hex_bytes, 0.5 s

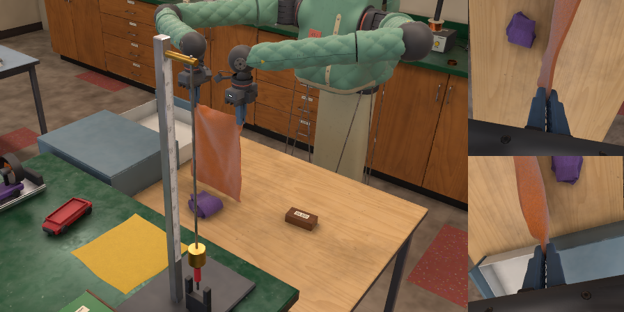R -126 733 1599, 0 100 -1, -65 0 -76, 4. L 34 730 1462, 0 100 0, 64 0 77, 4. Base. Camera 1065, 1 51 86, 100 -2 0

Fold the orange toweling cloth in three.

81F7F97F8800800800FFF7E680B7F97FA7E67FFF108017FE7FB
